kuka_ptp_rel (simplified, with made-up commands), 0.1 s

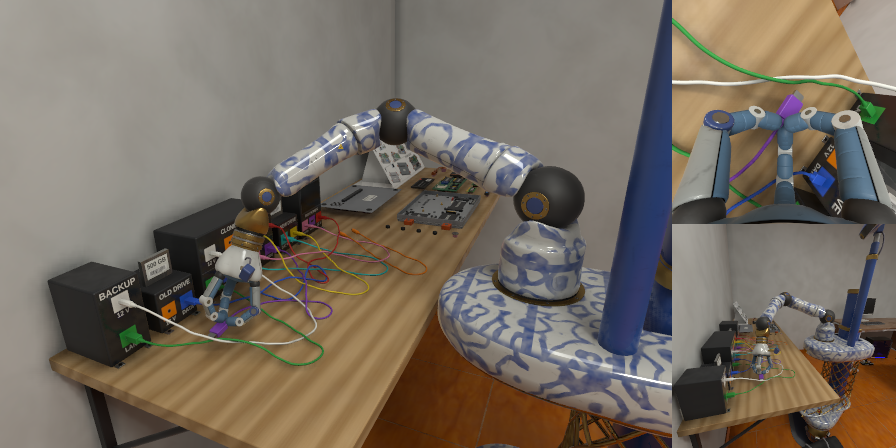R joints 20 68 66 90 126 -40 -141, 574 296 41, 12 46 -88, 96 19 23, 4, tips 0 -12 132, 8 4 130, -7 6 132. Torso joints 495. Base. Camera 41 841 494, 43 -83 -34, -89 -45 -4

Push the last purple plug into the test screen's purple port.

PTP_REL {A1 2.20, A2 -0.22, A3 1.10, A4 1.48, A5 0.72, A6 1.92, A7 1.54}
GRIP(0.0)
